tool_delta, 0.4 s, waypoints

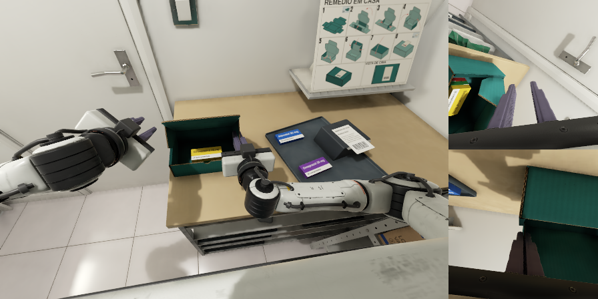R 41 408 375, -13 32 94, -99 0 -13, 2. L -220 335 343, -5 55 84, -72 -60 35, 30. Base. Head -8 52. Camera 1353, 0 79 61, 100 0 0

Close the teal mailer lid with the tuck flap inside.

R500500500500500500498 L443537478552512541546 B500500500 E499500
